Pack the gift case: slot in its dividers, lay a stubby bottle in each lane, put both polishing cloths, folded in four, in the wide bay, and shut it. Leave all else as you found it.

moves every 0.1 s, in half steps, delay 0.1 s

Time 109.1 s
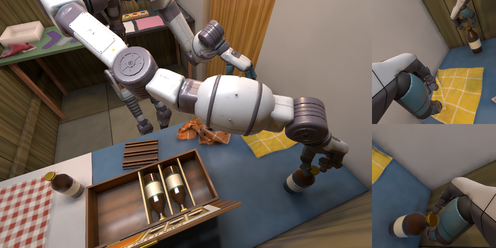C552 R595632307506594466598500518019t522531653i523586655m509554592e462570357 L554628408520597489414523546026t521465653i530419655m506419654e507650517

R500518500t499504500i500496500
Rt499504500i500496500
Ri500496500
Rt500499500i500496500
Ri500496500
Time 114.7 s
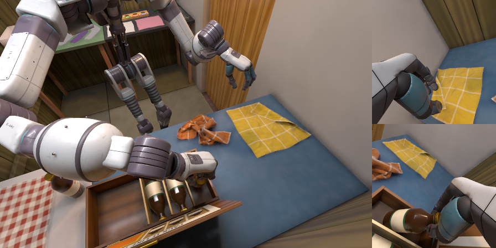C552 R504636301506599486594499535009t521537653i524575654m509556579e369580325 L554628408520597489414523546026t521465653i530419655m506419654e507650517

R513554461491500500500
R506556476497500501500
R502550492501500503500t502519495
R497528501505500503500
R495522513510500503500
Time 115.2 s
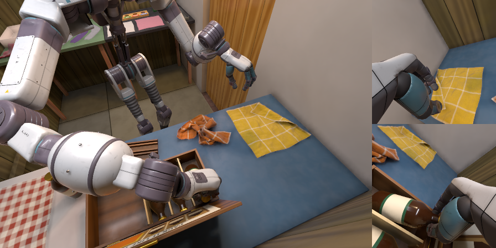C552 R507647293506599484594500534008t521538652i524575654m509556579e374585326 L554628408520597489414523546026t521465653i530419655m506419654e507650517

R493528517511500504500
R496530516513500505500
R497526510510500506500
R497524510509500505500
R498518508508500502500
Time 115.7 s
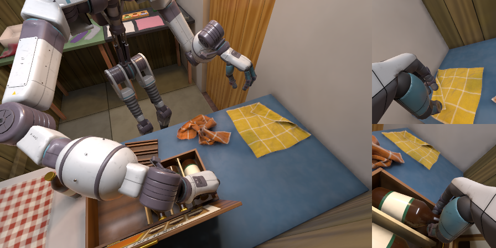C552 R505654296502600495594500534007t521538653i524575654m509556579e377588327 L554628408520597489414523546026t521465653i530419655m506419654e507650517

R498516508505500503500
hold
R499502502500500500500
hold
hold
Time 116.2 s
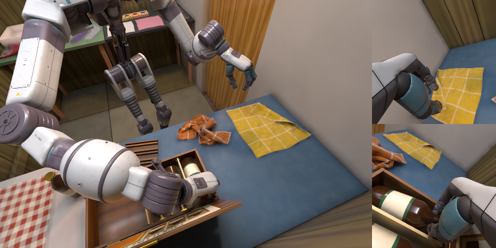C552 R505657298501600499594500534007t520538653i524575654m509556579e378589327 L554628408520597489414523546026t521465653i530419655m506419654e507650517

Rt501509498i501491497
Rt499500500i500499500
R500498500t500499500i500501500
R500496500
R500494500t501500500i500501500
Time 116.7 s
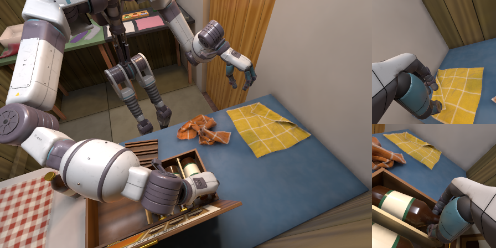C552 R505657298501600499594500534010t520536653i524577655m509556579e378589328 L554628408520597489414523546026t521465653i530419655m506419654e507650517

R500490500t501500500i500501500
R499482502t500496500i499505500m500500501
R499472502t501491499i499510499m500501504
R497458510t501490500i499512500m500498509e489476491
R495446520t501494500i499508500m500498509
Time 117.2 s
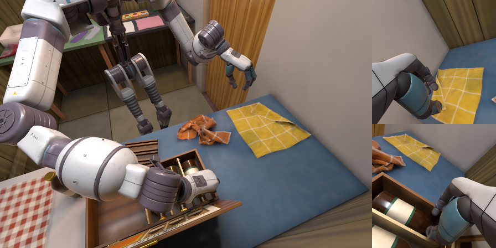C552 R504652298501600498594500534020t521530653i523584654m509556581e377588327 L554628408520597489414523546026t521465653i530419655m506419654e507650517

R496432532m499498509
R498430545
R507432552m500500504
R512444552m500501502
R513464546
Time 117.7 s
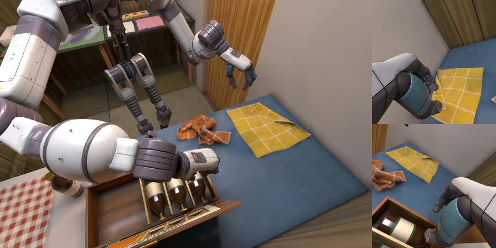C552 R505634309501600498594500534026t521526653i522590655m509554592e372581325 L554628408520597489414523546026t521465653i530419655m506419654e507650517

R510474531
R506488515e502490497
R502496505
hold
hold
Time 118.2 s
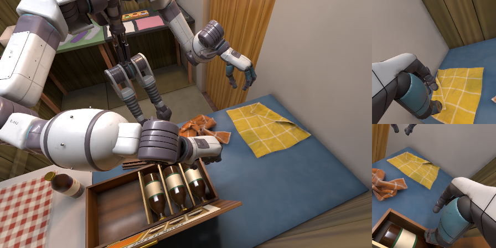C552 R506630315501600498594500534026t521526653i522590655m509554593e372579324 L554628408520597489414523546026t521465653i530419655m506419654e507650517

hold
Rt500496501i500506501m500500504
Rt500484502i502515502m499505525
Rt500474502i504529501m497531551
Rt500466498i506528499m497558554
Ri506524497m498569536
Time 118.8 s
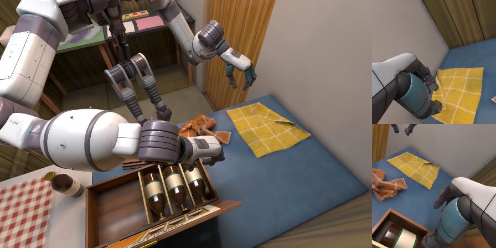C552 R506630314501600498594500534063t521506655i524612657m506568632e372579324 L554628408520597489414523546026t521465653i530419655m506419654e507650517

Rt500485497
Rm501524501
Rm501508499
hold
Rt500506502i500498501m500498500
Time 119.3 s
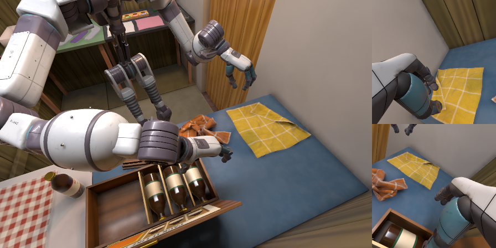C552 R506630315501600498594500534119t521486652i530629654m506629654e372579324 L554628408520597489414523546026t521465653i530419655m506419654e507650517

R510502503t500510501i500495501m500494500 L500504500
R518506508t500512501i500492501m500490500 L500506500501498503500
R531512515t500512500i500490500m500489500 L501510498501496503500
R540514518t500511500i500490500m500489500 L501510498501494503500
R551516524t500511500i500490500m500489500 L501514498503492504500
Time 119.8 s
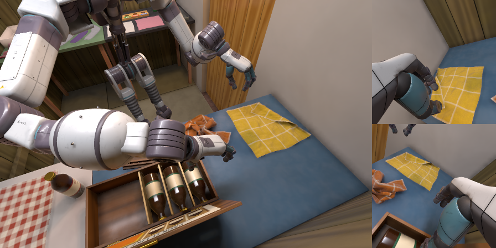C552 R511631317501600498594500534098t521501653i529619655m506619654e376580324 L554630408519598490413521545026t521465653i530419655m506419654e506650516

R556518527t500511500i500490500m500489500 L503516499502492505500
R560520529500500500500t500511500i500489500m500489500 L501520498502492505500
R561520527500502500500t500511500i500489500m500489500e556508506 L500522500502490505500
R560518529500502500500t500510500i501489500m500489500 L501522498503488506500
R560520529t500509500i501489500m500489500 L501524498502488508500
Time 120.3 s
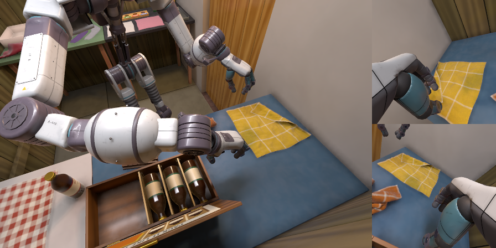C552 R527637324500600499594500534065t521517653i529602655m506602654e390583326 L554635408515599493409516537026t521465653i530419655m506419654e504652513

R560522529t500508500i500489500m500488500 L501524498502488508500
R560522529500500500500t500508500i500489500m500488500 L501526498503490506500
R560520529t500509500i500489500m500489500 L503524499503490506500
R560520529500502500500t500509500i500494500m500495500 L501526498502488508500
R560520529t500503500i500494500m499496500e558502519 L501528498501488507500
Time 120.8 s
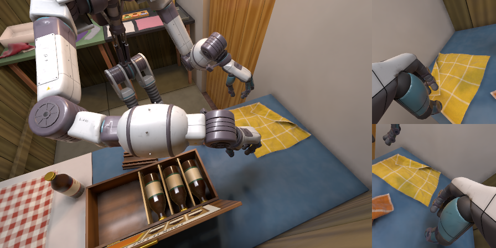C552 R543642332499600499594501533035t521529653i530585655m506584654e406587330 L554642407508600497404509528026t521465653i530419655m506419654e500653509

R560520529t500504500 L501530498502488505500
R561518527t500502499i500497499 L503532499503488506500
R560524529t501507498i500495498m500497499 L501536498503490506500e491504492
R560522529t501500500i500499500m501500500 L501536498502492505500e492504498
R558524528500502500500t500499501i500501501 L503534499502492505500
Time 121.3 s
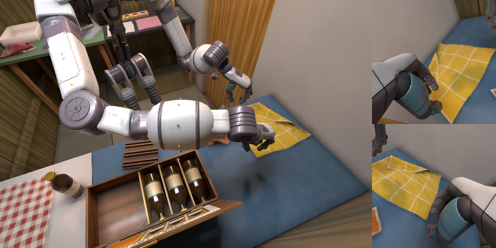C552 R559648339499600500595501533023t522536652i530579654m505581654e422588336 L554651407502600499402502517026t521465653i530419655m506419654e496655506

R554528526 L502530501
R549534523 L500524500501496503500
R541534521 L498522499
R532532516498500499500 L499518497
R524524511 L500514500
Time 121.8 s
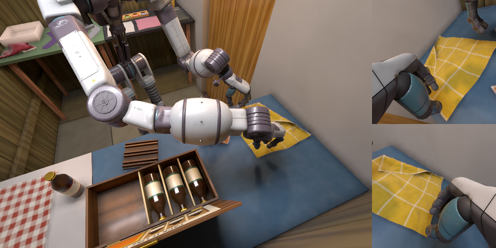C552 R572656346499600500595501532027t522534654i530581655m506581654e437591345 L554658407499600500401499513026t521465653i530419655m506419654e494656506

R515518506 L500510500
R507510504
hold
hold
hold
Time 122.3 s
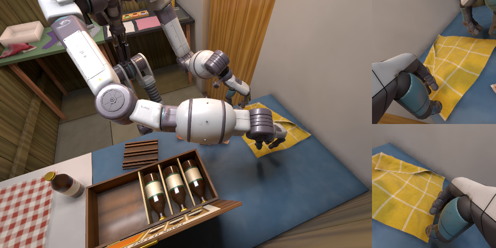C552 R575660347499600500595501532027t522534654i530581655m506582654e441593349 L554659407499600500401499513026t521465653i530419655m506419654e493656507

R500514500 L501516503
R501528498e503504506 L501532503
R501540498 L503544504
R501538498 L503544502
R500538500 L502540501
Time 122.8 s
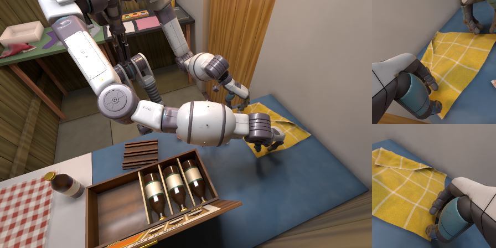C552 R575666347499600500595501532027t522534654i530581655m506582654e442594350 L555666407499600500401499513026t521465653i530419655m506419654e491657509

R500526500 L502528501
R501516498 L502516501e501500510
R498516499 L499516502
R499512502 L500512500
Rm499500500
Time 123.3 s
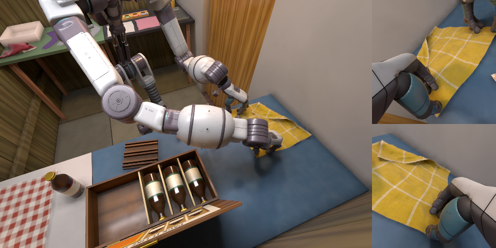C552 R575671347499600500595501532026t521534654i530581655m506581654e443597353 L555672408499600500401499513025t521465653i530419655m506419654e489657512

Ri500501500 Lt500501500
hold
Rt501503500i500498500m500499500 Lt500498500i500502500m500501500
Rt501506500i500495500m500495500 Lt500496500i500505500m500505500
R500508500
Rt501507500i500494500m500495500 Lt500495500i500505500m500505500
Rt501507499i500495500m500495500 L503508499t500495500i500505500m500505500
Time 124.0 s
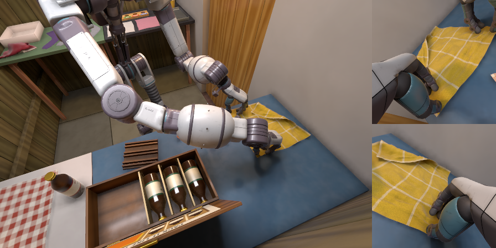C552 R575671347499600500595501532021t521537654i530577655m506578654e443597353 L555672408499600500401499513021t521463653i530422655m506422654e489658512

R503508499t501508499i500494500m500495500 Lt500495500i500505500m500505500
Rt500507499i500494500m500495500 Lt501494500i500506500m500505500
Rt500505500i500494500m500495500 L504506500t500493499i500506500m500505500
Rt500504500i500494500m500495500 Lt500492499i500506500m500505500
Rt500505500i500493499m500495500 L503508499t500493499i500507499m500505500
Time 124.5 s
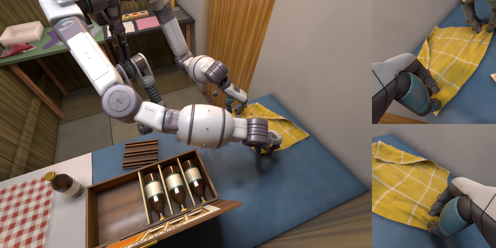C552 R575671347499600500595501532006t521544653i530570655m506571654e443597353 L555672408499600500401499513010t521460654i530429655m506429655e489658512

R499510497t500506500i500493499m500495500 Lt500495500i500507500m500505500
Rt500505500i500493499m500495500 Lt500495500i500507499m500505500
Rt500501499i500499500m500494500 Lt500495500m500505500
R499510497t500510497i500495498m500498499 Lm500505500
Rt502521493i499488495m501495497 Lt501488496i499510497m500504498
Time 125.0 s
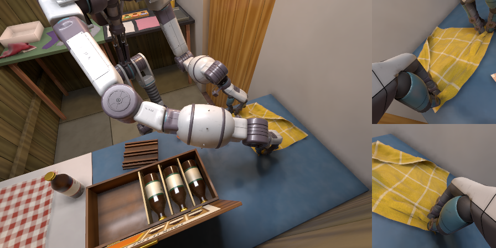C552 R575671347499600500595501532000t521546655i530564655m505563655e443597353 L555672408499600500401499513000t521453654i530435655m506435655e489658512

Rt503532488i499481492m501493495 L500510500t503476491i499518493m500508496
Rt504534486i498478490m501493496 Lt504467486i499523490m501510494
hold
Ri494481491 Li498519491
hold
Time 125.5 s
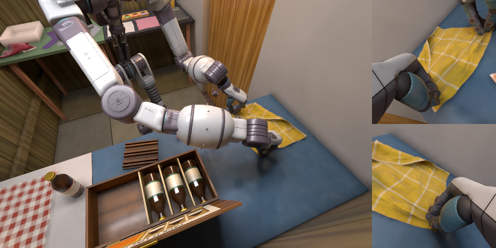C552 R575671347499600500595501532000t520553653i534563655m506560652e443597353 L554672407499600500401499513000t520452653i529440654m506437654e489658512

Rt505527488
Ri497480491
hold
R501508498
Ri499479491
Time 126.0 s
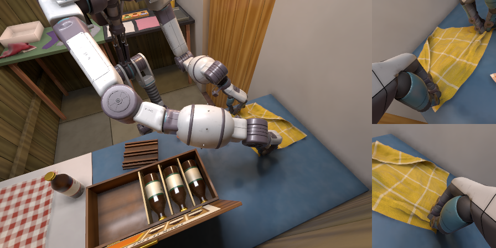C552 R575671347499600500595501532000t518553652i529564655m506561653e443597353 L554672408499600500401499513000t520452653i531441654m506437654e489658512

hold
hold
hold
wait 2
R498490499500502500500 L503494502501502498500
R494468499500504500500 L503478502499506497500
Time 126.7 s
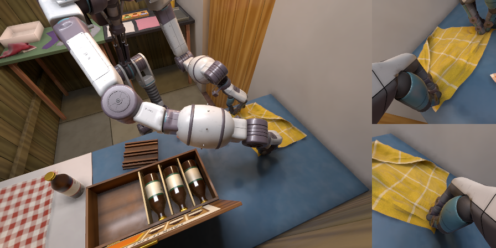C552 R575671347499600500595501532000t520555652i532562655m506561653e443597353 L555672408499600500401499514000t520451653i531442654m506437654e489658512

R490436497498506499500 L503452502499512497500
R485412498498510499500 L503434504499516497500
R478404499501514498500e460460457 L503424504499518497500
R473406499501516498500 L503422504497520496500
R467408498501520498500t502499500i497501499m500502501 L507418504497522496500e546482503
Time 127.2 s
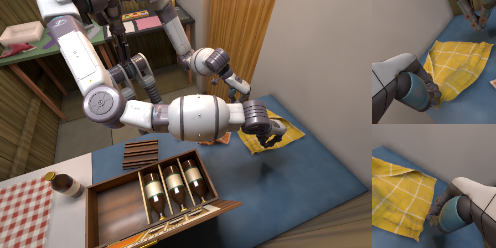C552 R571651346501600499597500523000t520555652i532562655m506561653e435590344 L556657408502600498404502526000t520451653i531442653m506437654e495656512

R463408497500524496500 L511420504499522497500e552480502
R458410497500528496500t502503499i498498498m500501500 L516418504497524496500e553476500
R454410500500532496500t503516494i499488495m500496498 L517416503497526496500e551474499
R451422505500534496500t503513495i500489496m500497499 L520420505497526496500e553472500
R453430506499534493500t502505498i500495498m499500500 L522422501497528496500
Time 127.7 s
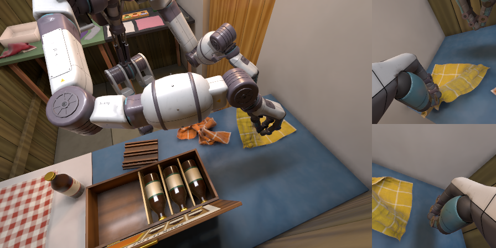C552 R560626345505600497600495497000t520555652i531565655m506562653e420582333 L560634409505600495412507547000t520451653i531442653m506437654e508650513

R454438509500534496500t501498500i500499500m500502501 L528424500497528496500
R454444509500536496500i499500500m500502501 L530426496497528496500
R455450511498536495500m500502501 L533430494496528495500
R455456514498534495500 L534436489496530495500
R456458517500534496500 L536440486496530495500
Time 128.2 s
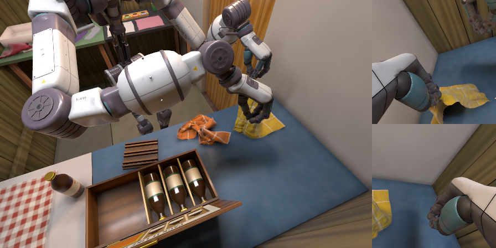C552 R548609348510599493593488465000t519553652i531565655m505564654e409579328 L568614407508599491428512568000t520451653i531442653m506437654e522641511

R460462519499534497500 L536442481497528496500
R461468520499534497500i500499500e501490498 L532450479497526496500
R464470519499532497500m500499500 L530458480497524496500
R472476514498524499500 L520470484497518496500
R482488511498516499500 L514480487497510498500
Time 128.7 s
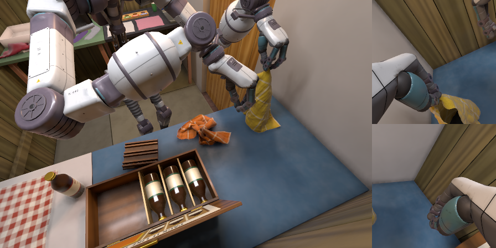C552 R537599352513599489577483439000t519552652i531565655m505564654e407577327 L576600402509599487447516584000t520451653i531442654m506437654e534631508

R493496505 L508490493498506499500
R498500503 L504496497498502499500
R500500500501500503500
hold
Rm501499499
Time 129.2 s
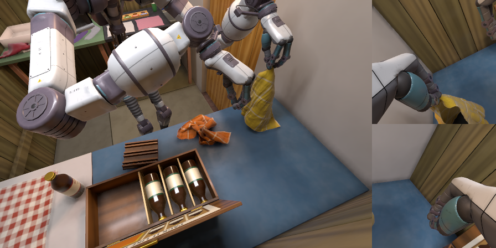C552 R535598353513598488574483435000t519552652i531565655m505564655e408577327 L578598401509598485451518585000t520451653i531442654m506437654e536629507

R500502500500500500500
hold
hold
Rm500499500
hold
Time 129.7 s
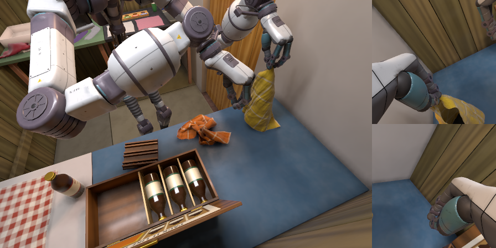C552 R535598353513598488574483435000t519552652i531565655m506564654e408577327 L578598401509598485451518585000t520451653i531442654m506437654e536629507

hold
hold
hold
hold
hold
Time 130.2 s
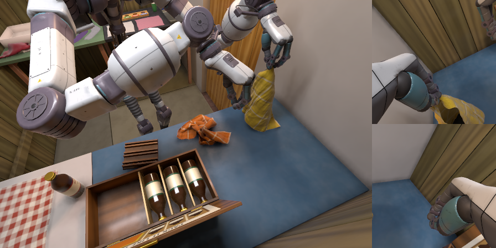C552 R535598353513598488574483435000t519552652i531565655m506564654e408577327 L578598401509598485451518585000t520451653i531442653m506437654e536629507

hold
hold
Ri501500499
hold
Rt501500499
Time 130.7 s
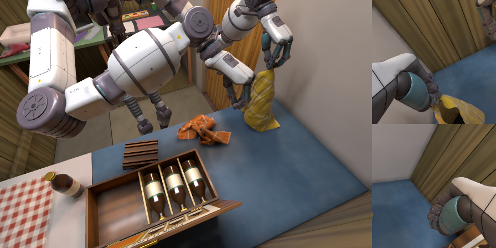C552 R535598353513599488574483435000t519552652i531565655m506564654e408577327 L578598401509598485451518585000t520451653i531442653m506437654e536629507

hold
R497502501501502498500t500498500i500501501m500501500 L499496497
R494506499504506493500t500489502i500510502m500508501 L498488492500498500500
R487512495507510488500t500478502i501516501m499525503 L494476483498494499500
R481516489511514481500t500475501i500522500m500518500 L491464475497492501500
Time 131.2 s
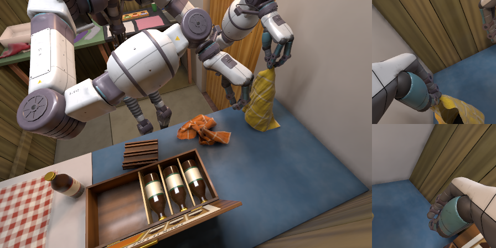C552 R535599353516598490571482432002t520547652i532570656m506568655e406579327 L578596400510598485450518584000t520451653i531442653m506437654e537629506

R475520488514518476500i499517499m500513498 L489454466497490501500
R475522488515520474500t501492499m500507498 L488446459496488500500
R476524489516520475500t501498500e448540507 L487444454494486499500
R481526494516520475500i499501500e449540508 L485450448491482500500
R482524492516520472500 L485460448490478501500
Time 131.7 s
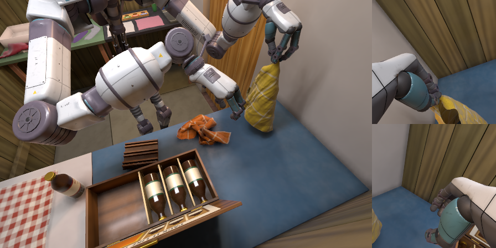C552 R529604350536593498554477419043t521526653i531590655m506588654e394589329 L575583389511598482440521577000t520451653i531442653m506437654e540623492

R483526493516520472500 L484472447488476500500
R483524493515522474500t501501500i499499499 L484480447489476499500
R486526497515522474500 L484488450489476499500
R489526496515520474500i500499500e464544523 L487494454489476499500
R490528497515520474500e467544525 L487498454488476500500
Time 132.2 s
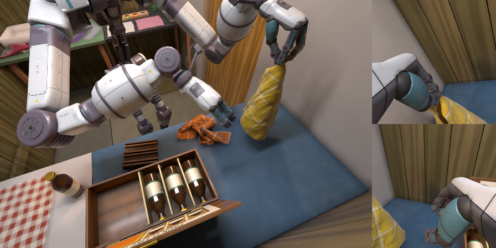C552 R526610349558581502531479407042t521526653i530589654m505589654e382602334 L571577375515596475425528560000t520451653i531442654m506437654e536621476

R490526497516520472500e473548528 L485496453488476500500
R492528498516520472500e477552533 L485498453489476499500e483498461
R494526499515522474500e482550536 L486498451489476499500e497486473
R497522501515522474500 L487496454489478499500e502478476
R501528503515520474500 L488500456491478500500e500482472
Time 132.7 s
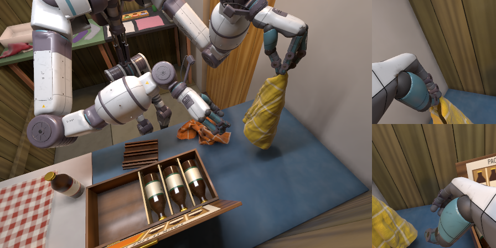C552 R525616348577564499508488401042t521526653i530589655m505589654e375614341 L567576362522593470414533538000t520451653i531442654m506437654e532620466

R501530503514518476500 L489502462491480500500e506480478
R500522500513516477500 L491498467493484501500e514476487
R502514501510514483500 L494496478496490500500e516476493
R501512503506510490500 L496500486497494501500e509486496
Le505494498
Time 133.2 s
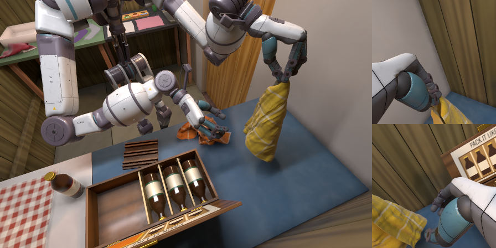C552 R525621348587548493493500400042t521526653i530589655m505589654e373626351 L565576353527591468409535523000t520451653i531442654m506437654e534614461

hold
hold
hold
hold
hold
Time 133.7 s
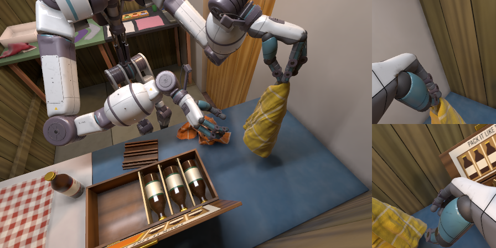C552 R525621348588547493492500400042t521526653i530589655m505589654e373627353 L565576353526591468409535523000t520451653i531442654m506437654e535614461

hold
hold
hold
hold
hold
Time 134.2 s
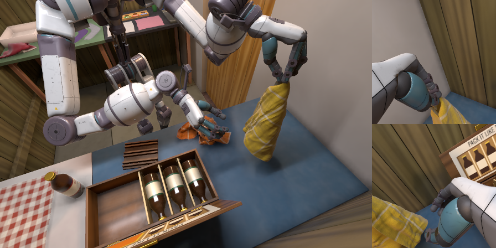C552 R525621348588547493492500400042t521526653i530589655m505589654e373627353 L565576353526591468409535523000t520451653i531442654m506437654e535614461

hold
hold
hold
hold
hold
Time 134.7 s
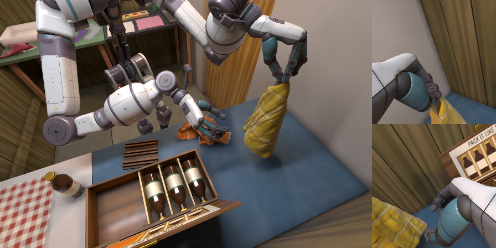C552 R525621348588547493492500400042t521526653i530589655m505589654e373627353 L565576353526591468409535523000t520451653i531442654m506437654e535614461

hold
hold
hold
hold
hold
